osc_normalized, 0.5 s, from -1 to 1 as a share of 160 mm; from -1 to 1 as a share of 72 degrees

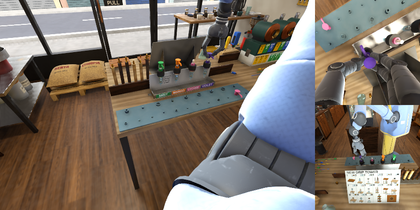R 510 -927 1019, 6 5 -100, 83 55 8, 7, tips 0 -14 174, 15 16 176, -15 15 177. Base. Camera 113 -68 1374, 54 -52 -66, -70 -71 0

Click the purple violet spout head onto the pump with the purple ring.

[0.002, -0.001, -0.042, 0.000, 0.000, 0.000, 1.00, 0.000, 0.000, 0.000, 0.000, 0.000, 0.000, 0.000, 0.000, 0.000, 0.000, 0.000, 0.000]
